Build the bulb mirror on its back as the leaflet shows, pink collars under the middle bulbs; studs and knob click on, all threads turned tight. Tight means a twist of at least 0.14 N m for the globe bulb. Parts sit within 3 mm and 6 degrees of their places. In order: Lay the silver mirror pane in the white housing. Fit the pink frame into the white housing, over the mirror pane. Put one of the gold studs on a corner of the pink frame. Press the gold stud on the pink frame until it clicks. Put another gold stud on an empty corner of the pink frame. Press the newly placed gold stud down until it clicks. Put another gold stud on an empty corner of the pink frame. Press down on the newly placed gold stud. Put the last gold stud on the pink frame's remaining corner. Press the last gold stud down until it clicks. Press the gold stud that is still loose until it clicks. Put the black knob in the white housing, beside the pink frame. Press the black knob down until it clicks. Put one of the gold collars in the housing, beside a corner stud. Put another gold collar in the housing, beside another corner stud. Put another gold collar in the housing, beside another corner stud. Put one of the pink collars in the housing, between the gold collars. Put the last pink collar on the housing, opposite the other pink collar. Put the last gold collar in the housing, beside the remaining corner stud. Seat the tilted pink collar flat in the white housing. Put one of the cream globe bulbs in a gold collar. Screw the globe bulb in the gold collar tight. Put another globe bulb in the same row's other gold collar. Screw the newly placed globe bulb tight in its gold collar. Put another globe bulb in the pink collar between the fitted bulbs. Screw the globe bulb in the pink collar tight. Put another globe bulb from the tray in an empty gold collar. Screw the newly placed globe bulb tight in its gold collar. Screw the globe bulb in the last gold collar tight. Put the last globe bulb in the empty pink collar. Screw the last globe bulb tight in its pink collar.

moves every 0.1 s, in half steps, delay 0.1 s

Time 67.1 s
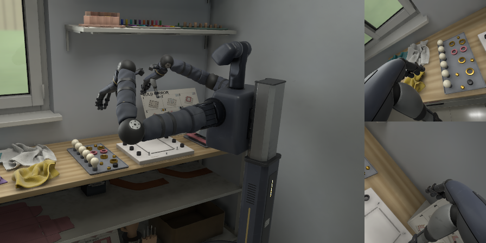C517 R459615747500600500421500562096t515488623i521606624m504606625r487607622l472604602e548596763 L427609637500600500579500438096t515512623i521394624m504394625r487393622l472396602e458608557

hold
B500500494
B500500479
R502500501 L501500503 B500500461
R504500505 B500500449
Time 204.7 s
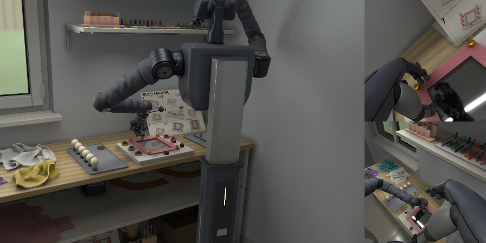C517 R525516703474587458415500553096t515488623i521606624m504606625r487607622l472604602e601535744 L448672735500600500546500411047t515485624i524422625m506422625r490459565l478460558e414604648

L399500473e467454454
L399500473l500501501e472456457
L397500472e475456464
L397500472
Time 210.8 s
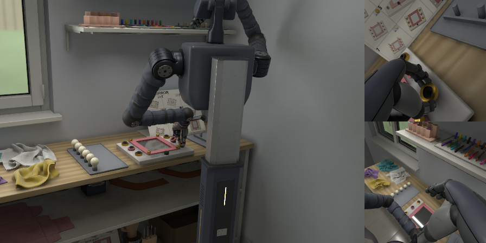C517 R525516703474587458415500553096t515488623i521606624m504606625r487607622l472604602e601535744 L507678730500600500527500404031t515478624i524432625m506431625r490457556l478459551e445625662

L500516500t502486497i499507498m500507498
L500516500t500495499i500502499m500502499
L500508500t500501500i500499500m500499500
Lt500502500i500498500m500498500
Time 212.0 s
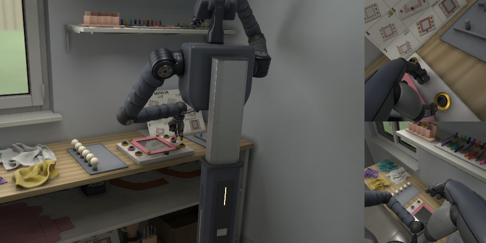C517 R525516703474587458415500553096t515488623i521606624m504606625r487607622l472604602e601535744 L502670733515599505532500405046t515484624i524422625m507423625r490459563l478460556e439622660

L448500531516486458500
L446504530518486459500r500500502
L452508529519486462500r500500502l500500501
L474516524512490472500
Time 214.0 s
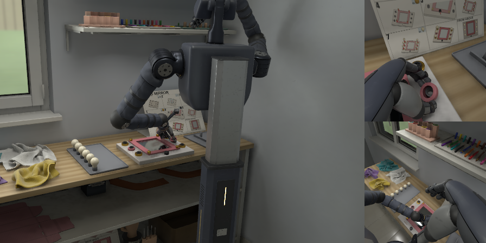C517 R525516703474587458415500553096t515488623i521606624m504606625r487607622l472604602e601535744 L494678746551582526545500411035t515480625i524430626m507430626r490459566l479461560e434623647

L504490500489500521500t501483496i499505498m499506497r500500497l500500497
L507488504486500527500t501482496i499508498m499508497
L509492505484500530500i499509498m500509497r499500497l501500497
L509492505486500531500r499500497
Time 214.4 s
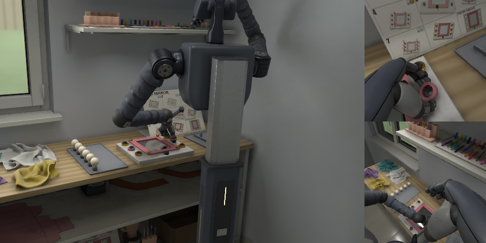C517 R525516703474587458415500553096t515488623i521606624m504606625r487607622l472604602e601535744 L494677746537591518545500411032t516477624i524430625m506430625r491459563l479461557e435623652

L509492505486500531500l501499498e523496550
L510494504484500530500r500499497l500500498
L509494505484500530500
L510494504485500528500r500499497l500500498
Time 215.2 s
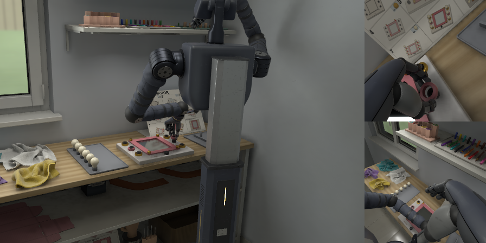C517 R525516703474587458415500553096t515488623i521606624m504606625r487607622l472604602e601535744 L496675747500600500545500411032t515477624i524430625m507430625r490458557l479460552e447622670

hold
L503504499r500499499l500499499
L503506499
L500508500
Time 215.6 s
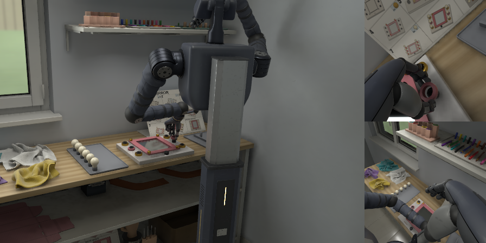C517 R525516703474587458415500553096t515488623i521606624m504606625r487607622l472604602e601535744 L496675747500600500545500411032t515477624i524430625m507430625r490457556l478459551e447622669

L496510500
L496512500
L498512499
hold
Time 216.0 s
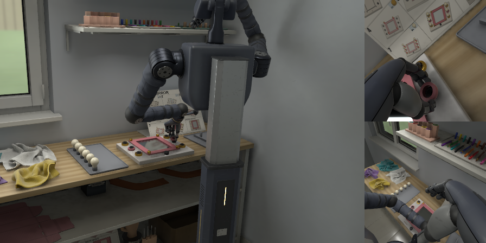C517 R525516703474587458415500553096t515488623i521606624m504606625r487607622l472604602e601535744 L496678747500600500545500411032t515477624i524430625m507430625r490457556l478458551e447623669

L500502500
hold
hold
L500508500
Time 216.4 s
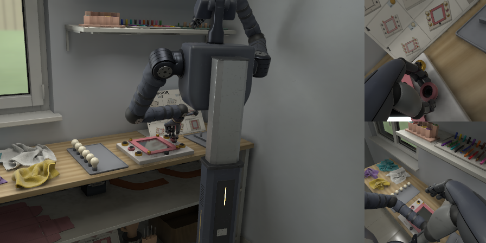C517 R525516703474587458415500553096t515488623i521606624m504606625r487607622l472604602e601535744 L496678747500600500545500411032t515477624i524430625m507430625r490457556l478458551e448623669

L500518500t501487497i499506499m500507498
L500516500t500496500i500502500m500502500
L500508500t500501500i500499500m500499500
Lt500502500i500498500m500498500
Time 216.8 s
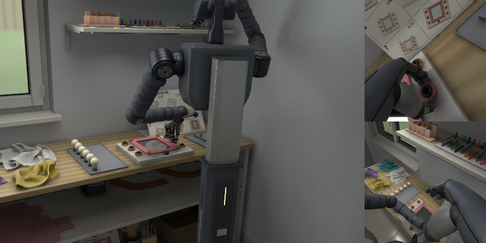C517 R525516703474587458415500553096t515488623i521606624m504606625r487607622l472604602e601535744 L496681747500600500545500411033t515478624i524430625m507430625r490457556l478458551e448623668

L500500500t500499500i500500499m500500499
L498482499t500501500i500499500m500499500e490492505
L490460496500502500500t500506500i500494500m500494500r500501501l500500501
L463446487498508499500t500507500i500492500m500492500r500502504l500501504
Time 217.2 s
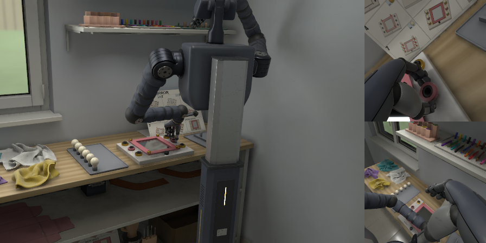C517 R525516703474587458415500553096t515488623i521606624m504606625r487607622l472604602e601535744 L495678747500600500545500411037t515480624i524428625m507428625r490457556l478458551e448623669

L436446475496512500500t500505500i500495500m500495500l500501503
L414464468494516499500t501501500r500501506l501502505
L403488464495518497500r500501505l501500503e409456446
L399498462495520497500r500501504l500500503e410448440
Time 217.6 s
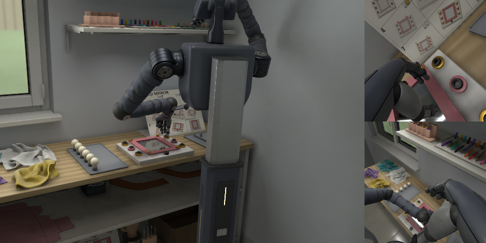C517 R525516703474587458415500553096t515488623i521606624m504606625r487607622l472604602e601535744 L480669741501600497536497407048t515485624i524422625m507422625r490459561l478460556e434617663

L399500462494520499500r500500502l500500502e421444437
L399500462494520499500r500500502e430442438
L399500462494518499500e438438441
L399498462494518499500l501500501
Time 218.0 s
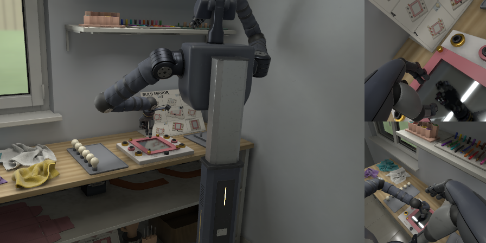C517 R525516703474587458415500553096t515488623i521606624m504606625r487607622l472604602e601535744 L458669732501600493521493403048t515485624i524422625m507422625r490460565l478460558e416605650

L399500462494520499500r500500501
L398500463494520499500
L398500463496518500500l500501501
L401500463496518500500
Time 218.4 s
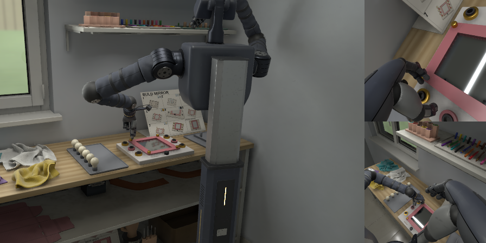C517 R525516703474587458415500553096t515488623i521606624m504606625r487607622l472604602e601535744 L438669725501599489508488401048t515485624i524422625m507422625r490460566l479460559e406591638

L401500463493520500500
L399500462493520500500
L399500462496518500500
L402502461494520501500
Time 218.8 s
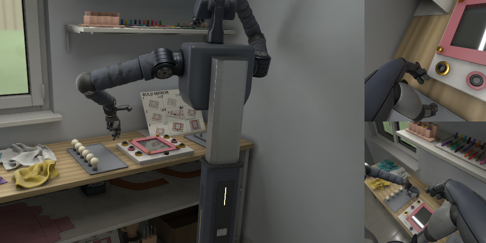C517 R525516703474587458415500553096t515488623i521606624m504606625r487607622l472604602e601535744 L413669715499599484492484402048t515485624i524422625m507422625r490460566l479461560e401580631

L401500463494520501500
L401500463493520500500
L402500461494520501500
L405500463494520501500
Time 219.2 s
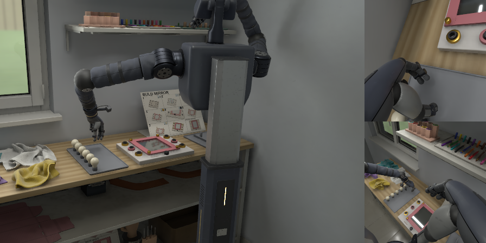C517 R525516703474587458415500553096t515488623i521606624m504606625r487607622l472604602e601535744 L391669707496598480479480404048t515485624i524422625m507422625r490460566l479461560e400577628

L409500465494518501500
L428500472496516502500
L453500481497512501500
L476500490
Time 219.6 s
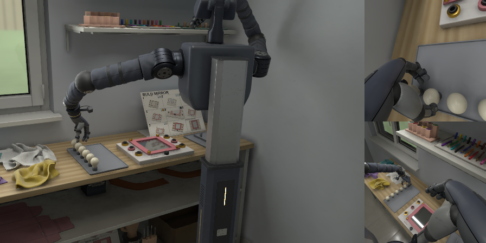C517 R524516703474587458415500553096t515488623i521606624m504606625r487607622l472604602e601535744 L373669700492597478467477409048t515485624i524422625m507422625r490460566l479461560e401579629

hold
hold
hold
L499512502499500502500
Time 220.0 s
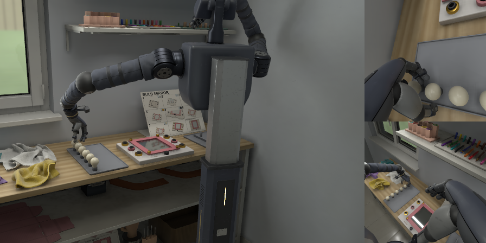C517 R525516703474587458415500553096t515488623i521606624m504606625r487607622l472604602e601535744 L371669699492597478466476409048t515485624i524422625m507422625r490460566l479461560e401580630

L499524502e501506514
L501530503e504512517
L498526503t500496500i500504500m500504500
L500522500t500495500i500505500m500505500
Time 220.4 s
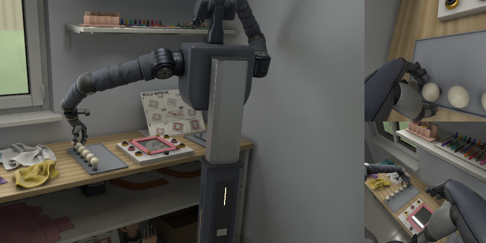C517 R525516703474587458415500553096t515488623i521606624m504606625r487607622l472604602e601535744 L371673700492597477466476409048t515485624i524422625m507422625r490460566l479461560e401582633

L500514500m500505500
Lt500496500i500504500m500505500
Lt500496500i500504500m500505500
Lt500496500i500504500
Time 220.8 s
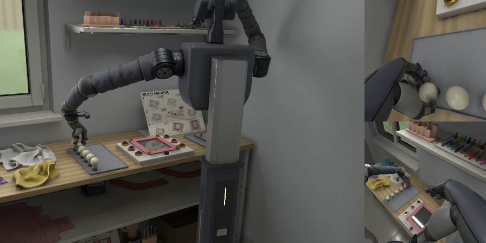C517 R525516703474587458415500553096t515488623i521606624m504606625r487607622l472604602e601535744 L371677700492597477466476409036t515479624i524428625m507429625r490460566l479461560e402584635

L500496500t500496499i500501500
L500478500t501482495i499507498m499508497r500500498l500499498
L504458500t502470490i498513496m499514494r500500497l501500497
L525440506t502469490i498515496m499516494l501499497
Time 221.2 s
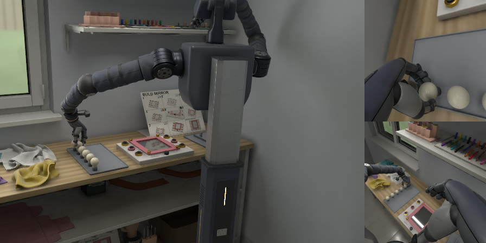C517 R525516703474587458415500553096t515488623i521606624m504606625r487607622l472604602e601535744 L371674700491597477466476409030t516476624i524431625m506430625r490460565l479461559e402583634

L550434510500498500500t503470490i498515496m500517494r500500497l501499497
L578456515500496500500t503471490m500516494r500500497
L598484520500496500500t502474491i499512497m500514495r500500497l500500498
L605498524501496498500t502478494i499509498m500511497r500500497l500500498
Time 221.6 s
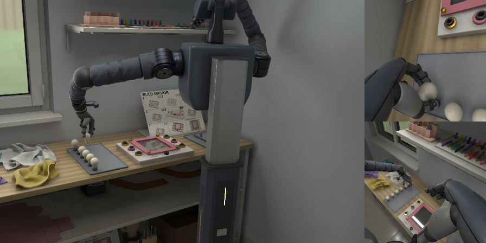C517 R525516703474587458415500553096t515488623i521606624m504606625r487607622l472604602e601535744 L384663702491597477468476409029t515476624i523432625m506431625r490460561l479460555e400574627

L606500525501494498500t501483495i499507498m500509497l500500498
L606502523t501486497i499506499m500508498r500499497l500499498
L606500523498496499500t500489497i499504499m500506498l500499498
L606498525499494497500t500490498e501512522
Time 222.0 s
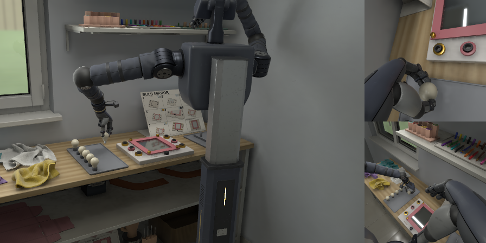C517 R525516703474587458415500553096t515488623i521606624m504606625r487607622l472604602e601535744 L407663708492597477470476408030t515476624i524431625m506430625r491459558l479459553e400574626

L605500524501494498500t501491498r499499499l500499499
L606500523500494500500t501487497i499506499m500508497
L606500523500494500500t501483496i499507499m499509497r499499499
L604500522500494500500t501481495i499508498m499510497r500499499
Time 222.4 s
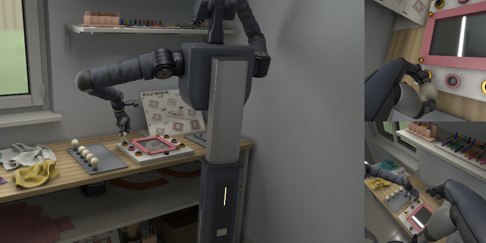C517 R525516703474587458415500553096t515488623i521606624m504606625r487607622l472604602e601535744 L431663713493597477474476406030t515477624i524431625m506431625r490458557l478458551e401578632

L604500522
L605500524500496500500m500509497r500499499
L605500524500494500500t501482495i499507498
L606500523e532546562
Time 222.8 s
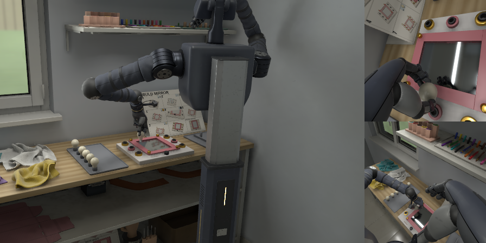C517 R525516703474587458415500553096t515488623i521606624m504606625r487607622l472604602e601535744 L454663718494597477478476406030t515476624i524432625m506431625r490457556l478458551e404588642

L606500523500496500500e539544566
L605498524500494500500
L606500523
L604500522500496500500
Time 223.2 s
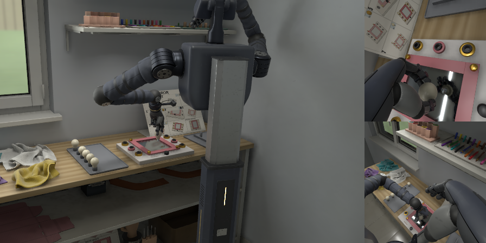C517 R525516703474587458415500553096t515488623i521606624m504606625r487607622l472604602e601535744 L477663723495597476481476405030t515476624i524432625m506431625r490457556l478458551e413599656

L604500522500496500500
L604500522500496500500
L596502519500496500500e570530557
L569512514e553520540
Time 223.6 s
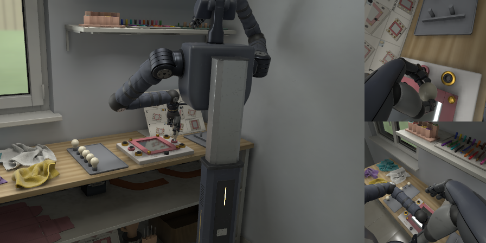C517 R525516703474587458415500553096t515488623i521606624m504606625r487607622l472604602e601535744 L500663728496597476484475404030t515476624i524432625m506431625r490457556l478458551e428609669

L540520511503498499500e533514518
L517514503
L503504499
L498500499500500500500
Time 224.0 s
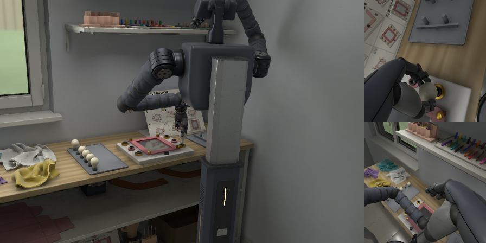C517 R525516703474587458415500553096t515488623i521606624m504606625r487607622l472604602e601535744 L508666730496597477486476404030t515476624i524432625m506431625r490457556l478458551e437612675

hold
hold
L502500497
L504502493
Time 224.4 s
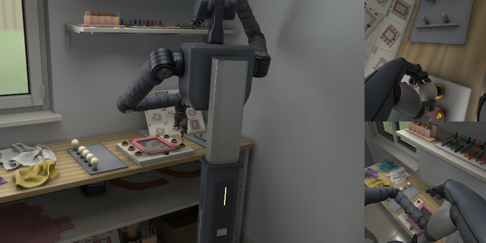C517 R525516703474587458415500553096t515488623i521606624m504606625r487607622l472604602e601535744 L508666730496597476486476404030t515476624i524432625m506431625r490457556l478458551e437612675

L500506496
L497510501
L498514503
L501514503
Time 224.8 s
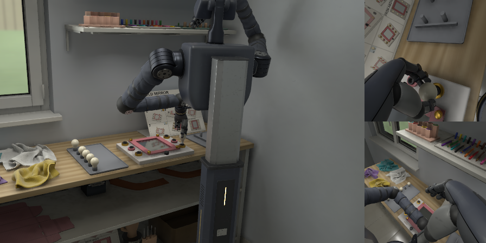C517 R525516703474587458415500553096t515488623i521606624m504606625r487607622l472604602e601535744 L508668729496597477486476404030t515476624i524432625m506431625r490457556l478458551e437613674

hold
hold
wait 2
Lt501481495i499509498m500511496
L500498500500526500500
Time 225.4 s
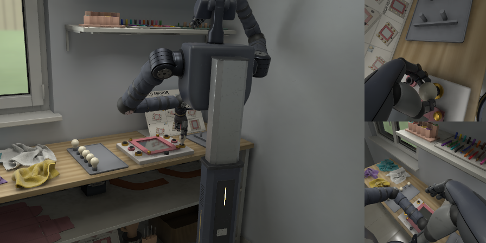C517 R525516703474587458415500553096t515488623i521606624m504606625r487607622l472604602e601535744 L508669729496597476486476404030t515476624i524431625m506430625r490457556l478458551e437613674

L503500499500570500500
L504500498500600500500
L502498497500610500500
L502500497501610498500t501482495i498508498m500510496
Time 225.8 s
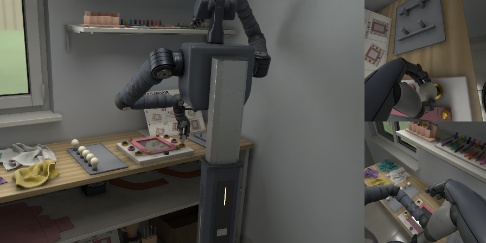C517 R525516703474587458415500553096t515488623i521606624m504606625r487607622l472604602e601535744 L508669729486597480445475420030t515476624i524431625m506431625r490457556l478458551e433607677

L502500497501608498500
L500498496500608500500t500483496
L500498496500610500500t500482495
L500500496498612499500
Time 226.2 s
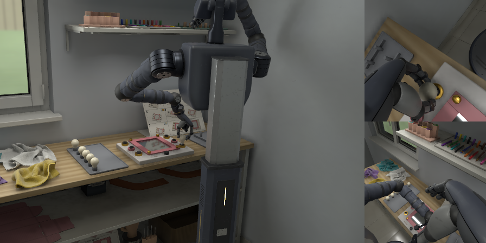C517 R525516703474587458415500553096t515488623i521606624m504606625r487607622l472604602e601535744 L508669729475597497404475486030t516476624i523431625m506431625r490457556l478458551e433599686

L499500494498612499500
L498498496500612500500t500481495i499509498m500511496
L498498496500612500500
L498500496498612499500t500480495e545480537
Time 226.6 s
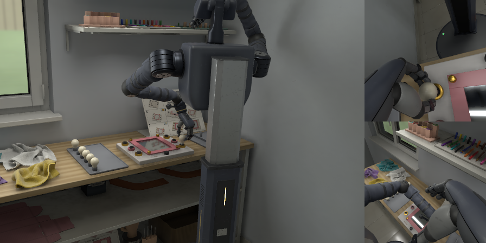C517 R525516703474587458415500553096t515488623i521606624m504606625r487607622l472604602e601535744 L508670729480597514420475554030t516476624i523431625m506431625r490457556l478458551e441595694

L497500498497614501500
L497498498499614502500t499481495
L497498498500612500500m501510497
L498500499499596502500t499490498i499505499m500506498e527478521
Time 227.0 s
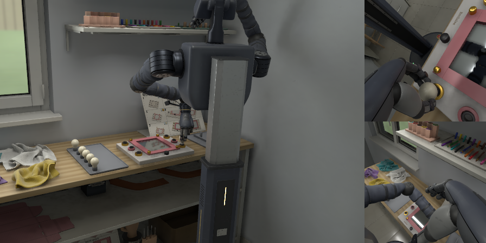C517 R525516703474587458415500553096t515488623i521606624m504606625r487607622l472604602e601535744 L507670729497597524488476596030t516476624i523431625m506431625r490457556l478458551e450591701

L498500499499560502500t500499500i500501500m500501500
L501500498499508502500t500501500i500499500m499499500
L504504498499446502500t500502500i500497500m500497500
L506506499500404500500t500503500i500496500m500496500
